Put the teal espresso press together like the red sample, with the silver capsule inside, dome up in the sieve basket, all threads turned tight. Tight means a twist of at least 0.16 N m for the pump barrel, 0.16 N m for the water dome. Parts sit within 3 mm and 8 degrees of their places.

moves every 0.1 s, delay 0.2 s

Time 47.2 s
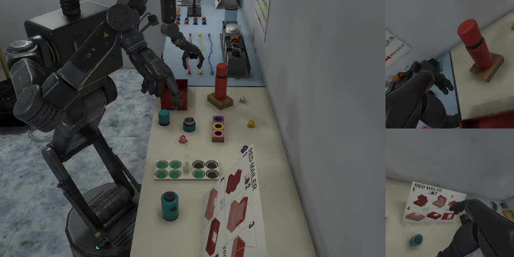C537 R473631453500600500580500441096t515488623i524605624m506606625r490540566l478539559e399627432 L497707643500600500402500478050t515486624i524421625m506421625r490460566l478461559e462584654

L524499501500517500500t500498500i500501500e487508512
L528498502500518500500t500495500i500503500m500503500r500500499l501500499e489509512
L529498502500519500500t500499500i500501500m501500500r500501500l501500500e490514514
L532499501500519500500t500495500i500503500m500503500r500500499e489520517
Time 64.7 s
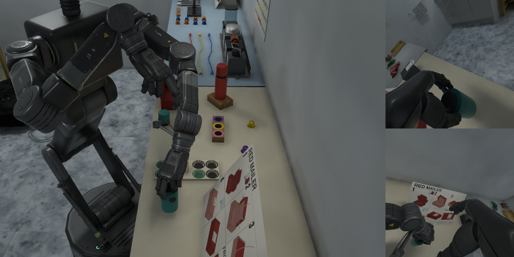C537 R473631453500600500580500441096t515488623i524605624m506606625r490540566l478539559e399627432 L477711444500600500545500590050t515484624i524419625m506418625r490459557l478459552e486645540

Lt501475494i499512498m500515496r499499499 B499500501
Lt502469492i498516498m500518495r499499499 B491503511
Lt503464489i498518497m499520494 B478506527
Lt503463489i498518497r500499499 B467508539
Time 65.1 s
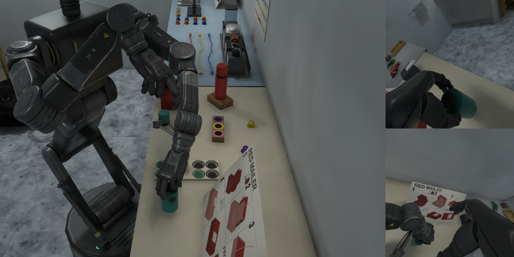C537 R474631454500600501581501442096t515488623i524605624m506606625r490540566l478539559e400627434 L478712445500600500544500590050t515484624i524419625m507419625r490458556l478458551e485645542

Lt503464489 B466509540
Lm500520495 B476507528
Lt502466490i499517497m500519495
Lt502468492i499516498m500518496
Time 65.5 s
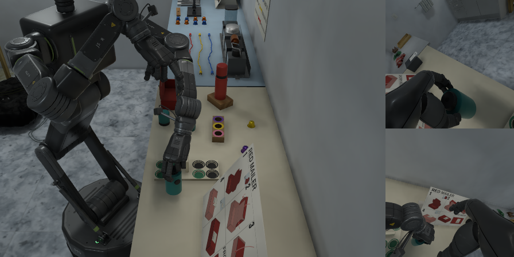C537 R473629477500600499587499451096t515488623i524605624m506606625r490540566l478539559e404627445 L479710467501600499534501594050t515484624i523419625m506419625r490457556l478458551e478645562

Lt502469492i499515498m500517496
L502501497501500500500t502471493i499514498m500516496
Lt501472493i499513498
Lt501473494m500515497
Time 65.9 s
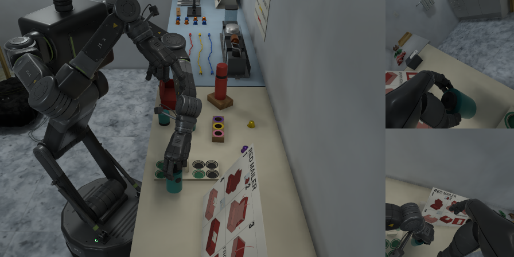C537 R476632472499600501587501450096t515488623i524605624m506606625r490540566l478539559e404627445 L481712464500600500534500594050t515484624i524419625m506419625r490457556l478458551e477646562

Lt501474494
Lt502473494
hold
Lt502471493i498513498m499516496
